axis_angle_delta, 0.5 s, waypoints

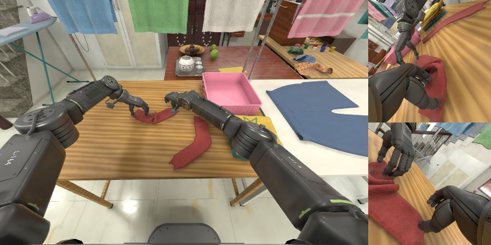R 703 81 813, 30 23 -93, 73 58 38, 43, tips 13 12 104, 17 67 105, 3 67 105, -11 68 102, -23 69 91. L 640 234 804, 0 0 -100, -18 98 0, 43, tips 13 -12 105, 18 -67 106, 3 -67 105, -11 -67 102, -23 -69 92. Base. Head 0 48. Camera 134 1 1306, 67 0 -75, 0 -100 0

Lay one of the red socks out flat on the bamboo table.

right position: 0.0 0.0 -1.1; rotation: 0.61 -0.05 0.79 0.1; gripper: 4.3; thumb: 0.0 0.0 0.0; index: 0.0 0.0 0.0; middle: 0.0 0.0 0.0; ring: 0.0 0.0 0.0; little: 0.0 0.0 0.0
left position: 0.0 0.0 -1.1; rotation: -0.49 0.67 -0.56 0.4; gripper: 4.3; thumb: 0.0 0.0 -0.1; index: 0.0 0.0 0.0; middle: 0.0 0.0 0.0; ring: 0.0 0.0 0.0; little: 0.0 0.0 0.0
base: 0.0 0.0 0.0
